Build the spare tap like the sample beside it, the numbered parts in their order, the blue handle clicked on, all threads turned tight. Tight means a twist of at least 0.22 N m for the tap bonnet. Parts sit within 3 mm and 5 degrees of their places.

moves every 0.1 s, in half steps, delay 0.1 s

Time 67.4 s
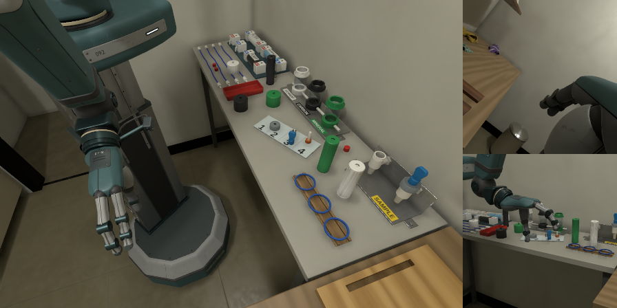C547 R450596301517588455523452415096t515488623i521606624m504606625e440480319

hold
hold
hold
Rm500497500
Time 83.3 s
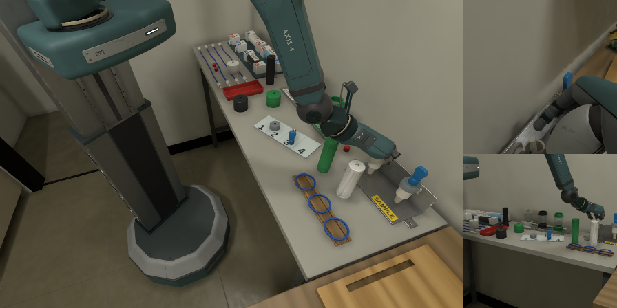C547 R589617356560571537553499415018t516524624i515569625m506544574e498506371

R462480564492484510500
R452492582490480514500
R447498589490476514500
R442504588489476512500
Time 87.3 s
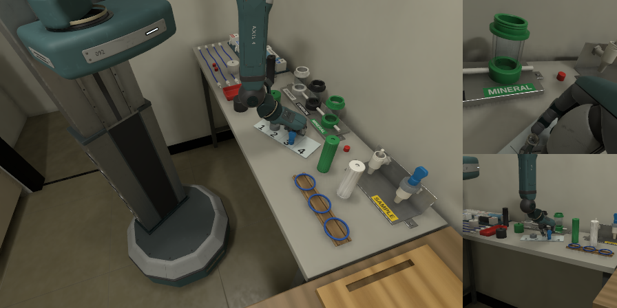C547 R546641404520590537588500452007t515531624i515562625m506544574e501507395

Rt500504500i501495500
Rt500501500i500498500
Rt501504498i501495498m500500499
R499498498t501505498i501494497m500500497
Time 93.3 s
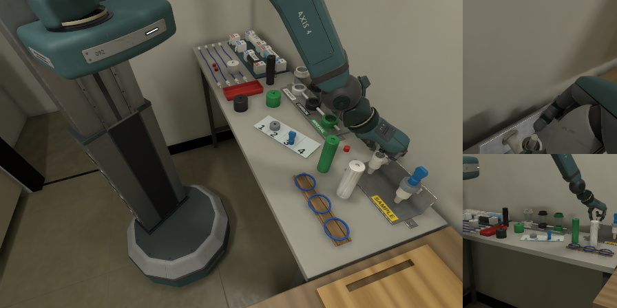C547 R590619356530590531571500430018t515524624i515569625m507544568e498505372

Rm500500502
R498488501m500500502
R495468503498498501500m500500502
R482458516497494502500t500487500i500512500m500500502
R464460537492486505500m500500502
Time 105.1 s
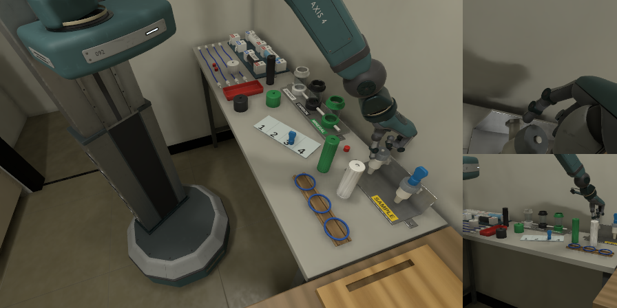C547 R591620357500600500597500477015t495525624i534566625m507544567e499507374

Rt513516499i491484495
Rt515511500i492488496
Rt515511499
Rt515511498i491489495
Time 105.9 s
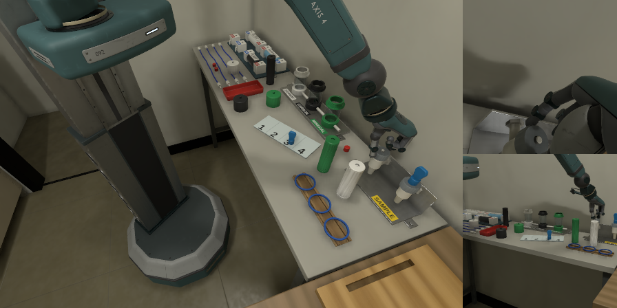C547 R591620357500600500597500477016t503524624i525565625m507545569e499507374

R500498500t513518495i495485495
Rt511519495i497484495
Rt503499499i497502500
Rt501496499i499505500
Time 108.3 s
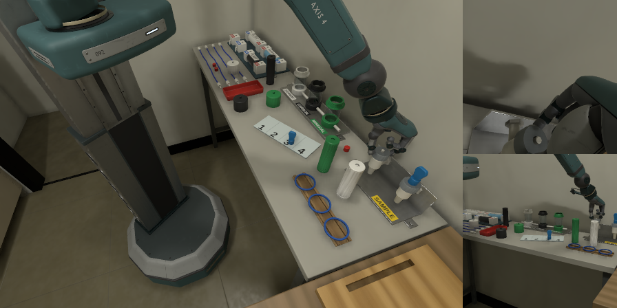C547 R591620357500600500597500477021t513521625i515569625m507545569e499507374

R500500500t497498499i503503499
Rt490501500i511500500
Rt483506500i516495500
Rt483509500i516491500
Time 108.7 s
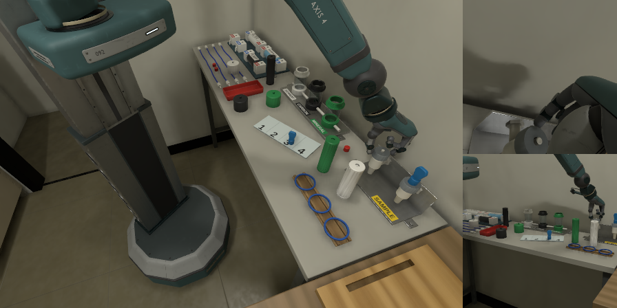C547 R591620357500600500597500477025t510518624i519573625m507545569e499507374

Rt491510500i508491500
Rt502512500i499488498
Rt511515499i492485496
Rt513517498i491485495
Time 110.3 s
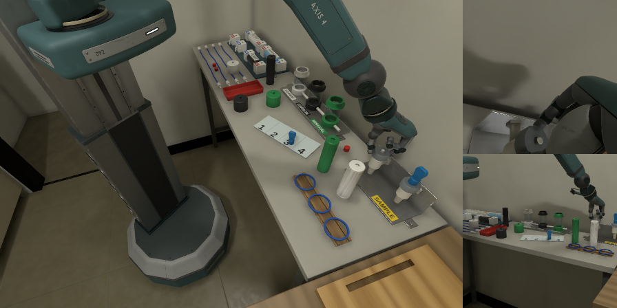C547 R591620357500600500597500477021t516521625i515569625m507545569e499507374

Rt491499500i507502500
Rt485504500i514497500
Rt482508500i517492500
Rt487510500i511491500
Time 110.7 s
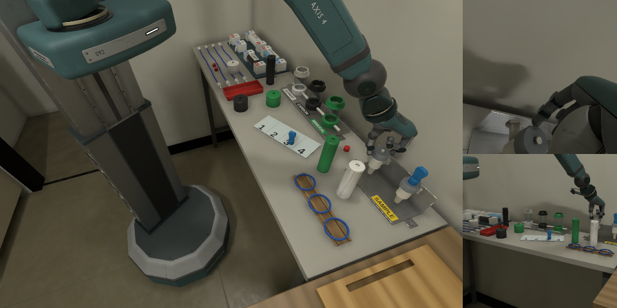C547 R591620357500600500597500477025t506519624i523572625m507545569e499507374

Rt497511500i502490499
Rt508515499i494486497
Rt513517498i491484495
Rt515511500i493488497
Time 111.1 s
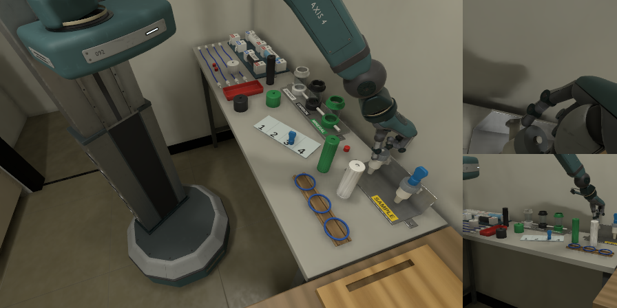C547 R591620357500600500597500477009t495529624i532561625m507545569e499507374

Rt515511500i493489496
Rt515511499i492489496
Rt515512498i491489495
Rt516514496i491488494
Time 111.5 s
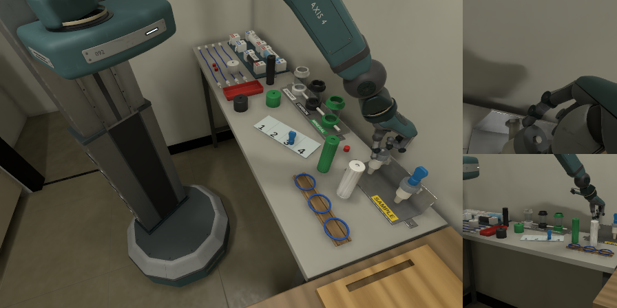C547 R591620357500600500597500477011t499527625i531561625m507545569e499507374

Rt516515496i492488495
Rt515517496i493486495
Rt514518495i495485495
Ri497485495
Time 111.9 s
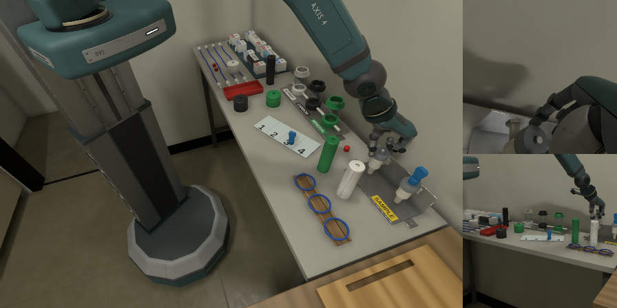C547 R591620357500600500597500477019t508522625i520567625m507545569e499507374

Rt504500499i497502500
Rt502497499i499505500
Rt500497500i500505500
Rt495498500i504503500
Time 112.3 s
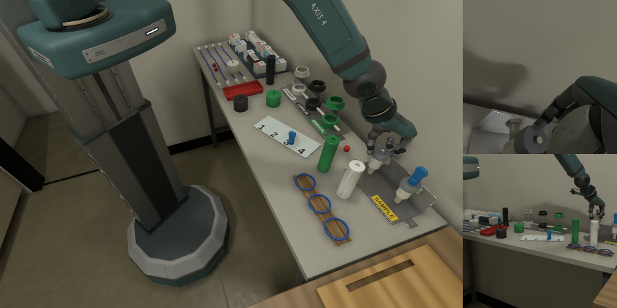C547 R591620357500600500597500477023t514520624i515570625m507545569e499507374

R499502498t488502500i512499500
Rt483507500i517494500
Rt484510500i515491500
Rt493510500i506490500
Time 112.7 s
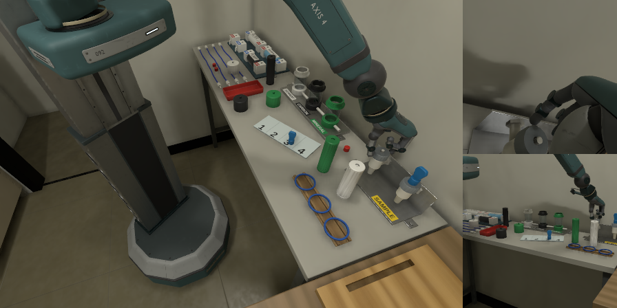C547 R591620357500600500597500477024t506519624i524572625m507545569e499507374

Rt504513500i497487498
Rt512516499i492484496
Rt515512500i492488496
hold
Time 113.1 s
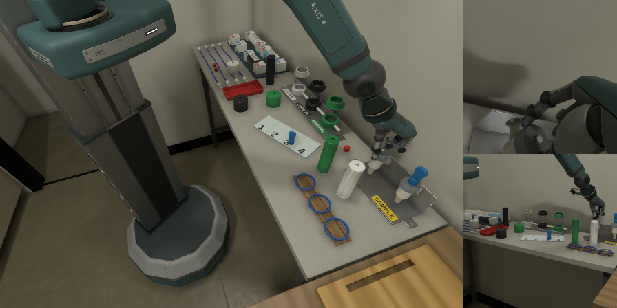C547 R591620357500600500597500477009t496529624i532560625m507545569e499507374

Rt515511499i492489495
Rt515512498i492489495
Rt515513497i491489495
Rt516514496i491488495
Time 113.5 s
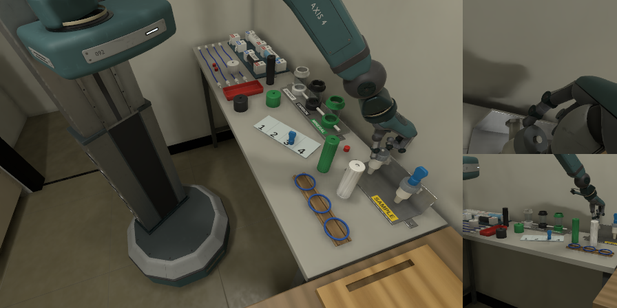C547 R591620357500600500597500477013t500526625i529562625m507545569e499507374

Rt515516495i492487494
Rt514517495i493486495
Rt512518495
Rt505501500i496501500
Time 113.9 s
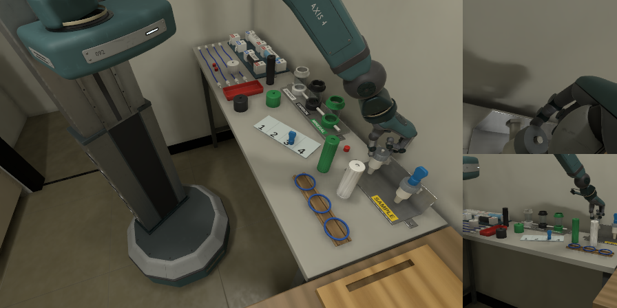C547 R591620357500600500597500477019t510522624i519567625m507545569e499508374

Rt502499500i499503500
Rt501497500i499505500
Rt498498499i502503499
Rt491500500i509501500
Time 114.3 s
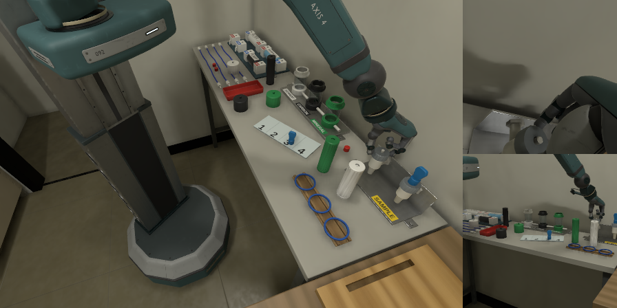C547 R591620357500600500597500477023t514520625i515571625m507545569e499507374

Rt485504500i516496500
Rt483508500i517492500
Rt489510500i510491500
Rt500512500i501489499
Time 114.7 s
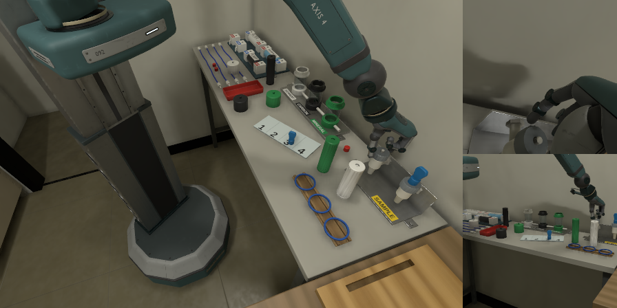C547 R591620357500600500597500477020t499522625i531569625m507545569e499507374

Rt509515499i493485497
R500500500t513517498i490484495
Rt515511500i492488496
Rt515511499
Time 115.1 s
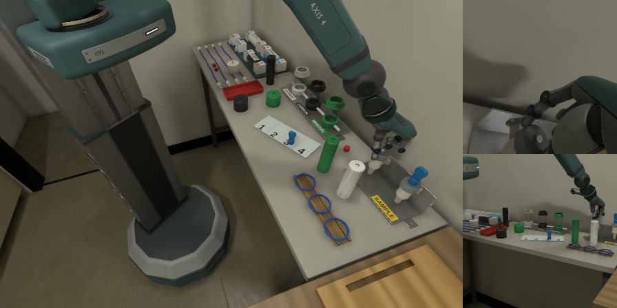C547 R591620357500600500597500477008t497529624i532560625m507545569e499507374

Rt515511498i492489495
Rt515513498i491489495
Rt516514497i491489495
Rt515516496i492488495
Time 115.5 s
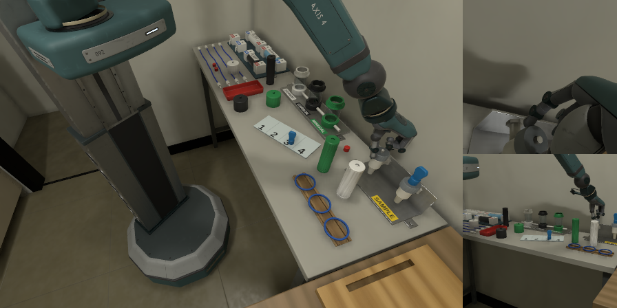C547 R591620357500600500597500477014t502525625i528563625m507545569e499507374

Rt515517495i493487495
Ri494485495
Rt510519495
Rt502500499i497502500
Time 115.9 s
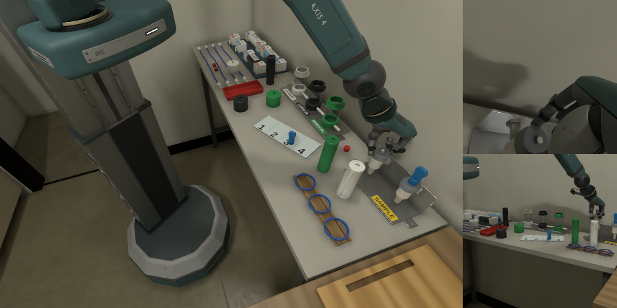C547 R591620357500600500597500477020t513522625i518568625m507545569e499508374

Rt500497499i499505500
Rt499497499i501505499
Rt493498500i506502500
Rt486502500i513498500
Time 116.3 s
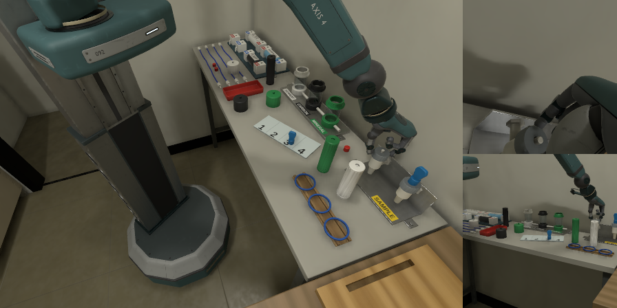C547 R591620357500600500597500477025t515519624i515572625m507545569e499507374

Rt482507500i517493500
Rt485510500i513492500
Rt495511500i504490499
Rt506514500i496487498
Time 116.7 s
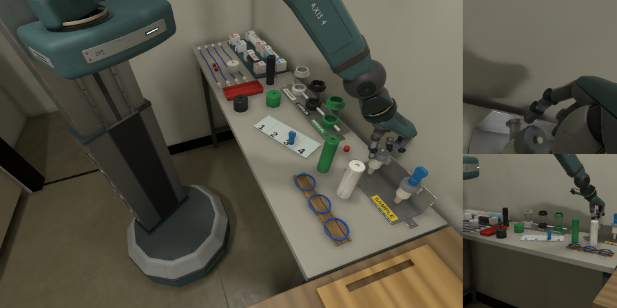C547 R591620357500600500597500477020t498522624i531569625m507545569e499507374

Rt513516499i491484496
Rt515511500
Rt515511499i493489496
Rt515511499i492489496
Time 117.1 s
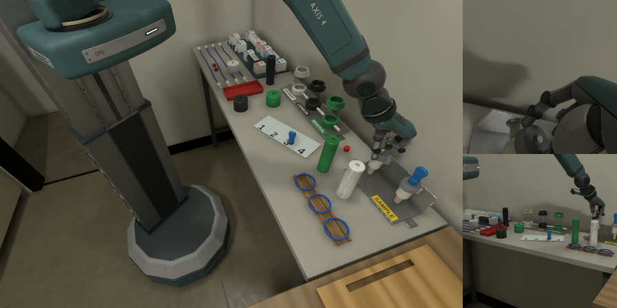C547 R591620357500600500597500477009t497529624i532560625m507545569e499507374

Rt515513498i492489495
Rt515514497i491489495
Rt516515496i492488495
Rt515517495i492487495
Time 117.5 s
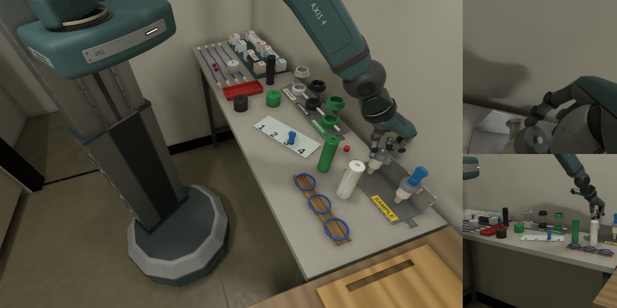C547 R591620357500600500597500477015t502524625i526564625m507545569e499507374

Rt514518495i494486495
Rt512519495i496485495
Rt504501499i497501499
Rt502498499i499504500
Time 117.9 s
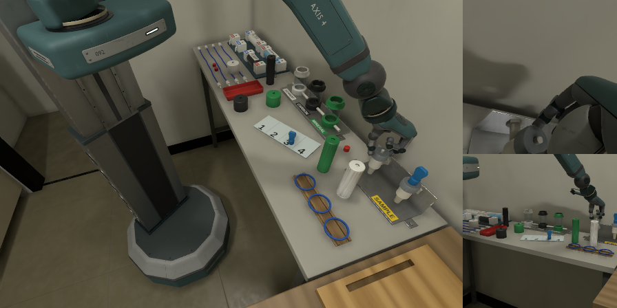C547 R591620357500600500597500477020t513522625i516568625m507545569e499508374

Rt500496499i500505500
R500500500t497498500i504503500
Rt489501500i510500500
Rt483506500i516495500
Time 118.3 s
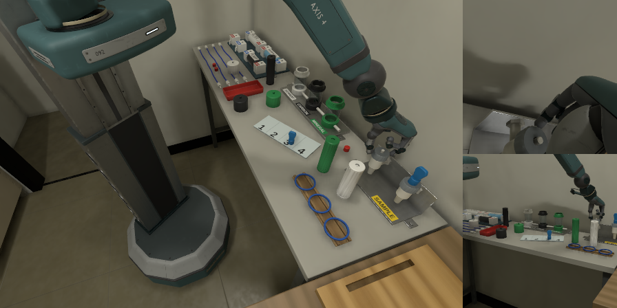C547 R591620357500600500597500477026t514518624i516573625m507545569e499508374

Rt483509500i515492500
Rt491510500i508491500
Rt502512500i499488499
Rt511516499i493485496
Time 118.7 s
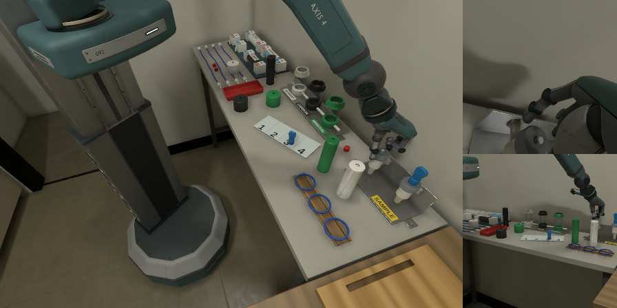C547 R591620357500600500597500477014t494526624i534565625m507545569e499508374

Rt513517498i491485495
Rt515511500i493489496
Rt515510499i492489496
Rt516511498i492489495
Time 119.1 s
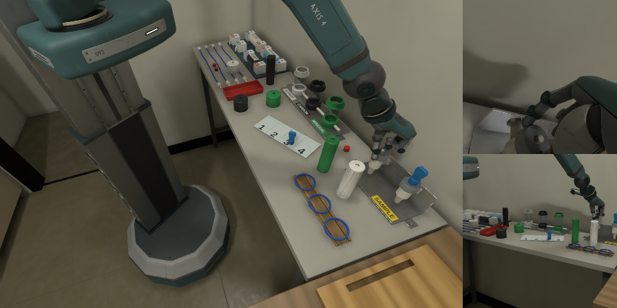C547 R591620357500600500597501477009t497529624i531561625m507545569e499508374

Rt516513497i492489495
Rt515514496i491488494
Rt515516496
Rt514517495i493486495
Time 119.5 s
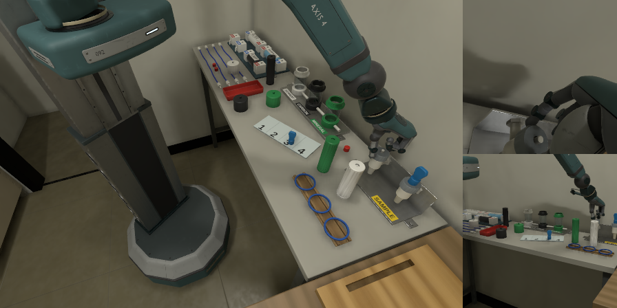C547 R591620357500600500597500477015t503524624i527564625m507545569e499508374

Rt512518495i495485495
Rt511519495
Rt503499499i498503500
Rt500497499i499506500
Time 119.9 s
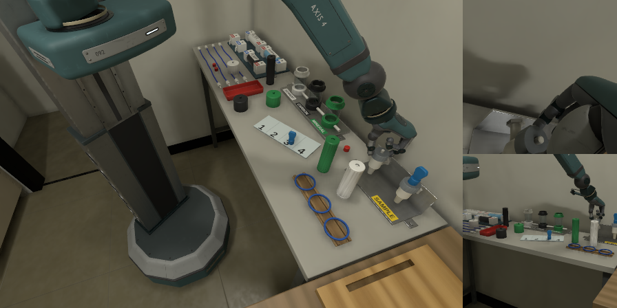C547 R591621357500600500597500477020t514521624i515568625m507545569e499508374

Rt498497499i501505500
Rt492499500i508502500
Rt485503500i515497500
Rt482508500i517492500
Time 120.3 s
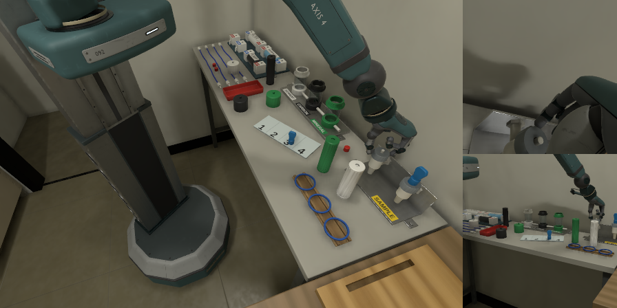C547 R591620357500600500597500477026t512518624i517573625m507545569e499508374

Rt487510500i511491500
Rt497512500i502490499
Rt508515500i495486497
Rt513517499i491484496
